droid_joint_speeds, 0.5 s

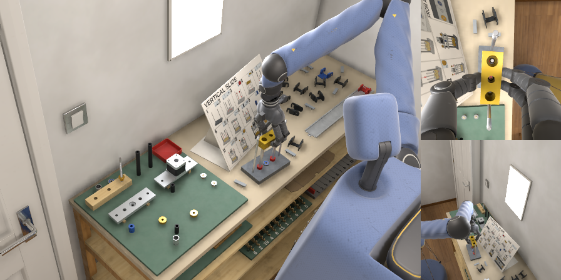R joints 137 45 -136 133 -73 16 -8, 553 -334 1022, -3 -17 -98, -100 9 1, 34, tips 0 -28 176, 15 28 178, -15 28 178. Torso joints 665. Base. Camera -219 916 2334, 47 -56 -68, -73 -69 6

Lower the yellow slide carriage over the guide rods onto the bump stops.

[-0.20, -0.03, -0.08, -0.02, 0.11, -0.22, 0.04, 0.87, 0.000, 0.000, 0.000, 0.000, 0.000, 0.000, 0.000, 0.000, 0.000, -0.002, 0.000, 0.000, 0.000]
